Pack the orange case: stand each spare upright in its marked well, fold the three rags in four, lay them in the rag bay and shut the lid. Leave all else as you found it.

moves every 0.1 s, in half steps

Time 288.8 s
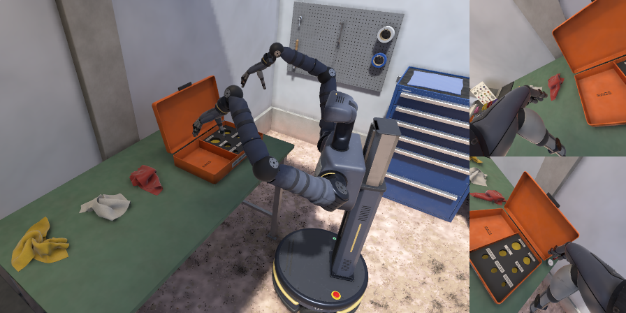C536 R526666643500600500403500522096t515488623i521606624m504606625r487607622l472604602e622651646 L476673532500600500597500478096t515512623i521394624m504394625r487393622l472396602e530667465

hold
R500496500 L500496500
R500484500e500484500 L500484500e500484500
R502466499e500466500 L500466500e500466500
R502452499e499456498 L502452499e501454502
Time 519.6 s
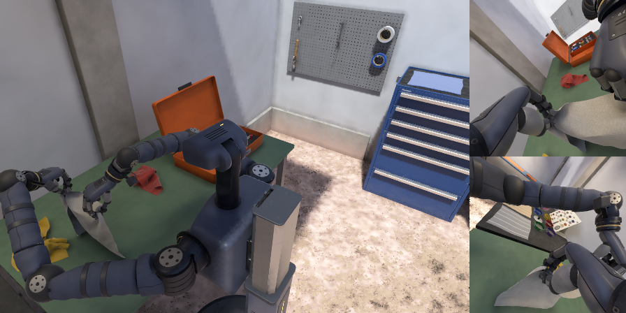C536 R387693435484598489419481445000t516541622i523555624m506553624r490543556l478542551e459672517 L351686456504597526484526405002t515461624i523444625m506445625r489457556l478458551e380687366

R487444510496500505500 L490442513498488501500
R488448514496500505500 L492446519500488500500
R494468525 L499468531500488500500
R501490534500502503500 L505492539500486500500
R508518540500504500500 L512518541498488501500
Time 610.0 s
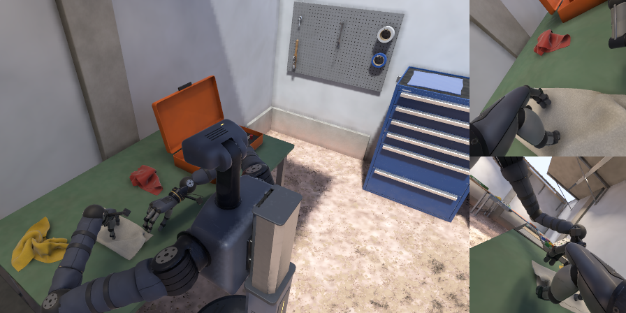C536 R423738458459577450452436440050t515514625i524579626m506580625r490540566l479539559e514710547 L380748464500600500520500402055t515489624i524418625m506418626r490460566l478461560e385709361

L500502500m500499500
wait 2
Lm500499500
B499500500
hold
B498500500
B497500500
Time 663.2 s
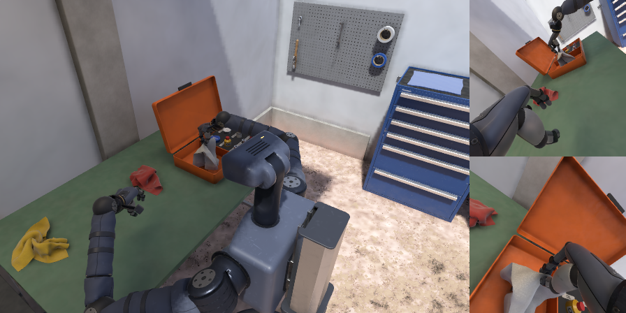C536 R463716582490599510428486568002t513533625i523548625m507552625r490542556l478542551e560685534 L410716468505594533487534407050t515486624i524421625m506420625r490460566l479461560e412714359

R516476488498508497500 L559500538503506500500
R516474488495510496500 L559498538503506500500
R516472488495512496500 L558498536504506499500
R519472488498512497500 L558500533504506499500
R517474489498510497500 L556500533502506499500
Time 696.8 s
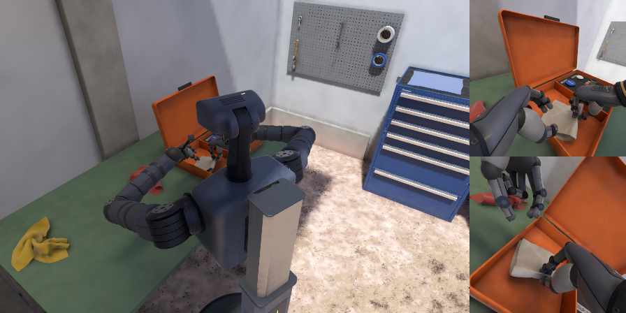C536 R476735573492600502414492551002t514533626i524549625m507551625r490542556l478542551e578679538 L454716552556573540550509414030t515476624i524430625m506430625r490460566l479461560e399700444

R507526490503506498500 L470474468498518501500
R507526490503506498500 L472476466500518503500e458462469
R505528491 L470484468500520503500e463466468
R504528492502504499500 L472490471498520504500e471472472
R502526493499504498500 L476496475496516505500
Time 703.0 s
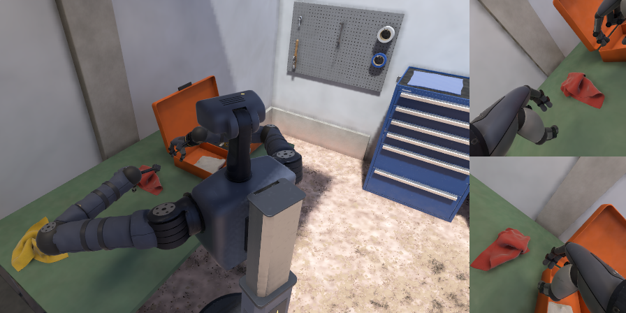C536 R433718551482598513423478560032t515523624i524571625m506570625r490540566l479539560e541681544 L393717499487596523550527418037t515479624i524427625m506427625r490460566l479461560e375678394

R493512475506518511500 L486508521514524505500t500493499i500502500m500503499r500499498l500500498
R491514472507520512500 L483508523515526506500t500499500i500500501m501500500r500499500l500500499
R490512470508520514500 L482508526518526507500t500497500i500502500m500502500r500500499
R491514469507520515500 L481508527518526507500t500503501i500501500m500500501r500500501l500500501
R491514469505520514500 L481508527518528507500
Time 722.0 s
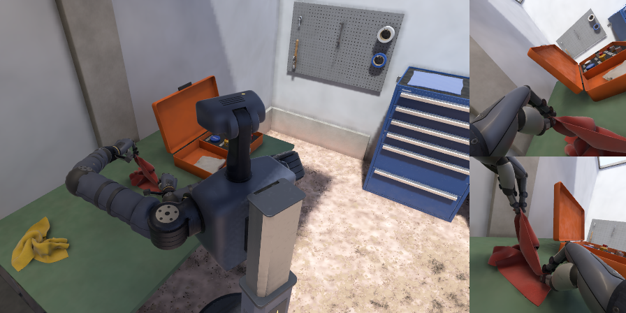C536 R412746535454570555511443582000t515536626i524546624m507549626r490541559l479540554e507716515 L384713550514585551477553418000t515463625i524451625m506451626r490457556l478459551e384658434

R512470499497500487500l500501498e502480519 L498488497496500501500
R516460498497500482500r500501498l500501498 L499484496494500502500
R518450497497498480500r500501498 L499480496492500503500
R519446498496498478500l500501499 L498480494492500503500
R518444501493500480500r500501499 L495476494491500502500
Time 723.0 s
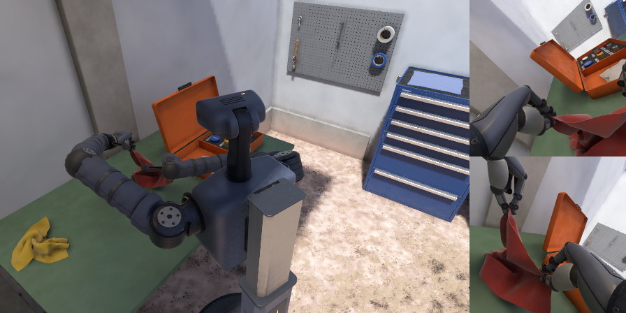C536 R422720535475588541496457590000t514537626i524547624m507549626r490543556l478542551e508703525 L383702546510592539477540411000t515463625i524451625m506451626r490457556l478459551e388641435

R516444505484502489500 L498470491491498502500e508474494
R514442505485502491500 L498470491491498502500e509474495
R512442503488500494500 L500468493492498503500e509474495
R511442504490500497500e497448522 L502466493494498502500e507478492
R510442507492500499500e503422533 L504464495496498501500e505480494
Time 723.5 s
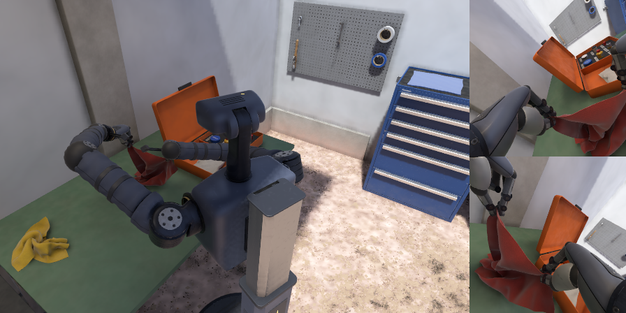C536 R426706535481594530494469595000t514537625i524547624m507549626r490543556l478542551e507693529 L382694544508594532478533408000t515463625i524451625m506451626r490457556l478459551e390634434

R509442505494500499500e506416531 L502464493496498501500e505480494
R508442504494500499500e505426524 L502464493494498502500e505480494
R508442504493500500500e505436516 L502462496494498502500e507482492
R509440505493500500500e507440512 L502462496496498501500e506484495
R508442507493500500500e507444510 L504464495496498501500e505486494
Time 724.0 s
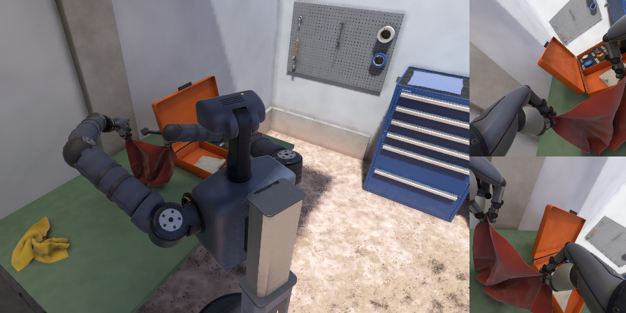C536 R428690536481595524494474596000t514537625i524547624m507549626r490543556l478542551e508674535 L383684542506596528479529407000t515463625i524451625m506451626r490457556l478459551e392629432

R506442505e506448508 L502464493496498501500e502488496
R506444505496498501500e506454505 L501466494496500501500e502490496
R505450504496498501500e508460504 L502470496496500501500e503492498
R505460504496500501500e503464500 L502476496
R504472502497500500500e507472502 L502482499497500500500
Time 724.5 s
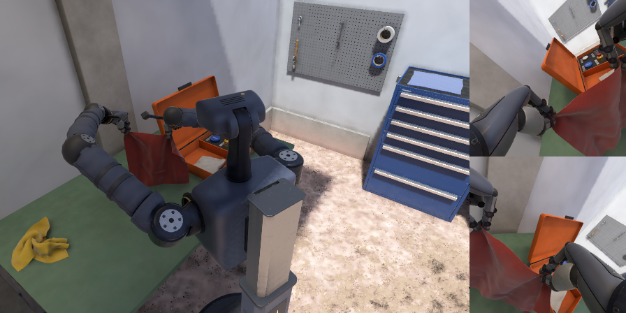C536 R430677537481596520493478597000t514537625i524547624m507549626r490543556l478542551e510662537 L383676541505597525480525405000t515463625i524451625m506451626r490457556l478459551e393627431

R504480502t502516495e507478502 L500488497
L500492500e498498497
Le496506498
R500498500
hold
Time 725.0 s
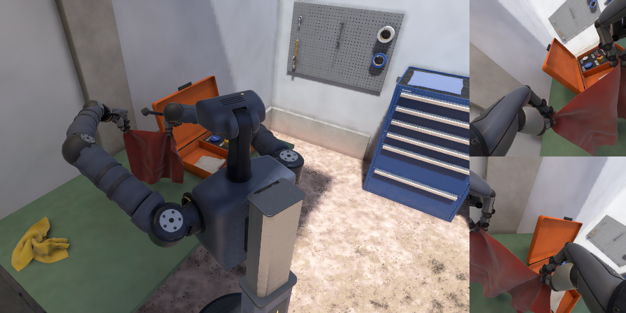C536 R430674538481596519493479597000t514537625i524547624m507549626r490543556l478542551e511659537 L383674541505597524480524405000t515463625i524451625m506451626r490457556l478459551e393627431

hold
L502500499
hold
hold
hold
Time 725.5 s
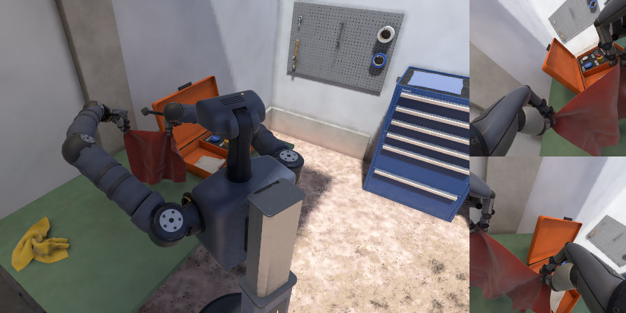C536 R430674538481596519493479597000t514537625i524547624m507549626r490543556l478542551e510659537 L383674541505597524480524405000t515463625i524451625m506451626r490457556l478459551e392627431

hold
hold
hold
hold
hold
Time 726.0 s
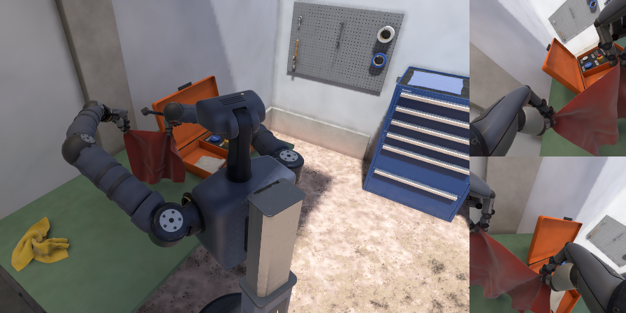C536 R430674538481596519493479597000t514537625i524547624m507549626r490543556l478542551e510659537 L383674541505597524480524405000t515463625i524451625m506451626r490457556l478459551e392627431

hold
hold
hold
hold
hold
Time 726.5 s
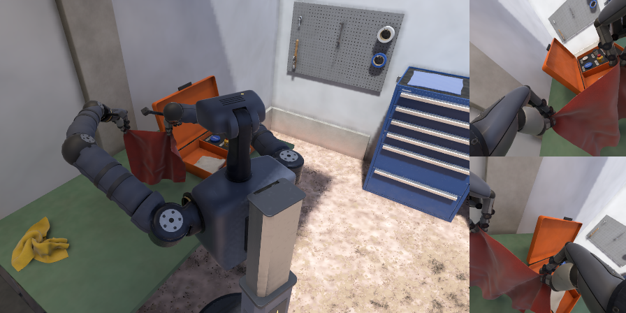C536 R430674538481596519493479597000t514537625i524547624m507549626r490543556l478542551e510659537 L383674541505597524480524405000t515463625i524451625m506451626r490457556l478459551e392627431

hold
hold
hold
hold
hold
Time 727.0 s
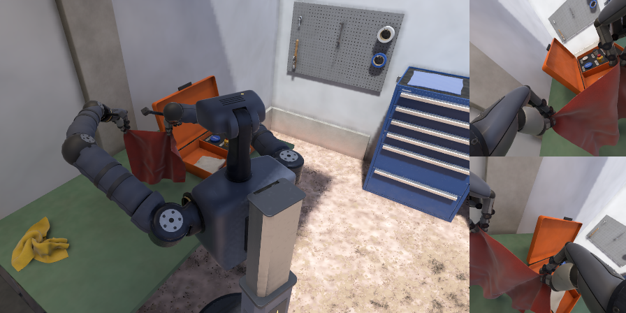C536 R430674538481596519493479597000t514537625i524547624m507549626r490543556l478542551e510659537 L383674541505597524480524405000t515463625i524451625m506451626r490457556l478459551e392627431

hold
hold
hold
hold
hold
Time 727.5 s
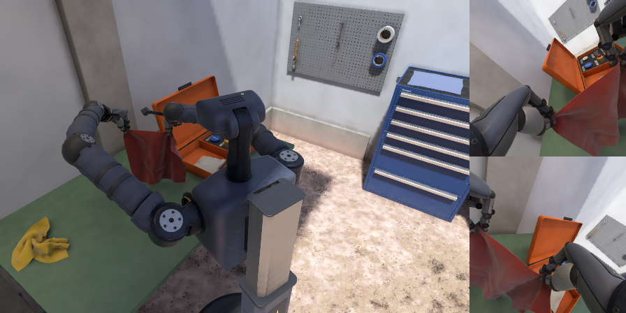C536 R430674538481596519493479597000t514537625i524547624m507549626r490543556l478542551e510659537 L383674541505597524480524405000t515463625i524451625m506451626r490457556l478459551e392627431

hold
hold
hold
hold
hold
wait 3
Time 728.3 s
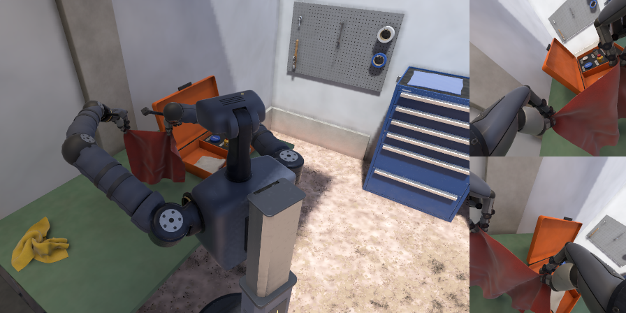C536 R430674538481596519493479597000t514537625i524547624m507549626r490543556l478542551e510659537 L383674541505597524480524405000t515463625i524451625m506451626r490457556l478459551e392627431

hold
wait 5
R502502496500498500500 L499502496
R501506492501494502500e511490504 L498506491
R501510484502488503500e515490506 L498510484500498500500
R500512477504484505500e519494508 L499514478
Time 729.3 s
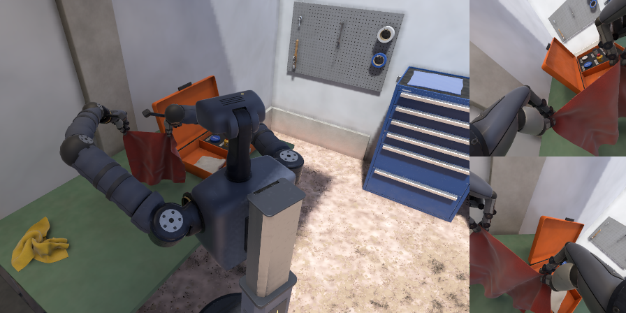C536 R430675536479596520489478597000t514537625i524547624m507549626r490543556l478542551e512658538 L383675539505597524480524405000t515463625i524451625m506451626r490457556l478459551e392626429

R501520472506480505500e523496510 L496518472
R502524466506478505500e523490510 L494522466e479512466
R500526460506478505500e518498507 L494526462e477514460
R498530458505478504500 L493530458e480510457
R496532455505480504500 L496528455e483504458
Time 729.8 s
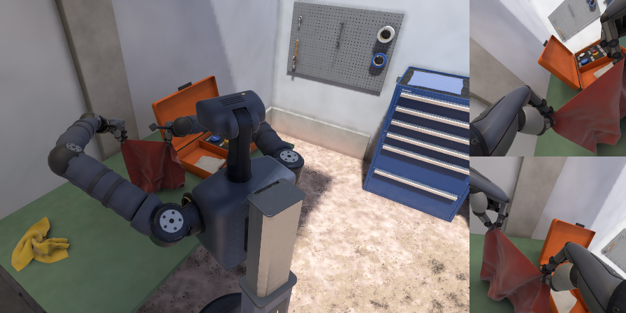C536 R430682527471594520471471591000t514537625i524547624m507549626r490543556l478542551e517658540 L382682530505597524481524405000t515463625i524451625m506451626r490457556l478459551e387628419

R497532454504482502500 L497532454
R498532451504484502500 L496534452
R496532452504486502500 L493532452
R495534454504488502500 L495532454
R496534455503490500500 L495534454e486518455
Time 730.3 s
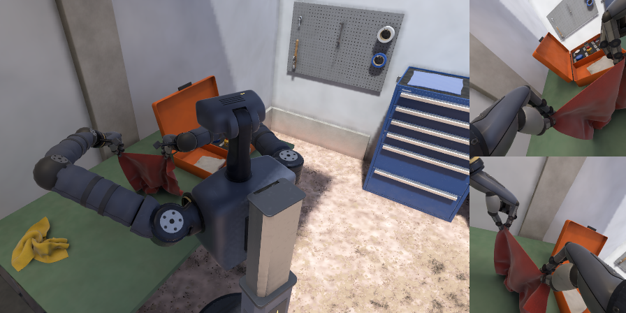C536 R429690514466592520460467585000t514537625i524547624m507549626r490543556l478542551e514663539 L380690517505597524481525405000t516462625i524451625m506451626r490457556l478459551e383630408

R497534457501492502500 L495534454e485524454
R498532458501494502500 L495534454e486524455
R497534457501496502500 L496534455e487526457
R495534458501496502500 L496534455e487530454
R495536458503496500500 L495532454e489534453
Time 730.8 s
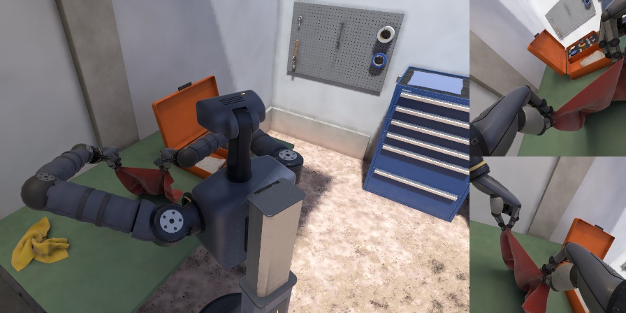C536 R428699504464591519456465583000t514537625i524547625m507549626r490543556l478542551e507668535 L379699506505597524481524405000t516462625i524451625m506451626r490457556l478459551e379637396

R498534458503496500500 L495534454e491536452
R497534457501496502500 L497536454e492540453
R495534458501496502500 L496534455e493542452
R497534460500496500500 L495534454e496542452
R497534460500496500500 L495534454e499540453
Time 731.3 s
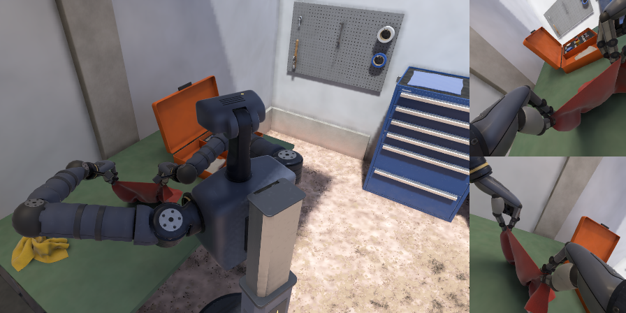C536 R426709492462591519453463580000t514537625i524547625m507549626r490543556l478542551e500673530 L378709493505597524481525405000t516462625i524451625m506452626r490457556l478459551e377648383

R498534458500494500500 L497534454e501540456
R495532458500494500500 L496534455e504538456
R497534460500494500500e479534476 L495532454e507532457
R495532458500494500500e482550473 L495532454e507528457
R497532457e485558471 L496532452501498502500e513530455
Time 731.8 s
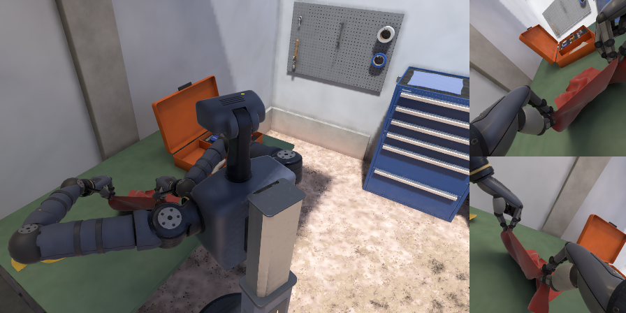C536 R425718480462591518449463578000t514537625i524547625m507549626r490543556l478542551e494682524 L377718480505597524480525405000t516462625i524451625m506452626r490457556l478459551e379657371

R498532458500496500500e488558469 L496532452e516532452
R497530460500494500500e492556470 L496528452502498499500e516528452
R497526460500494500500e494552469 L496526455503498498500e517520457
R498522464e498552471 L498524461503498500500
R498518471500496500500e502546473 L496520468503498500500
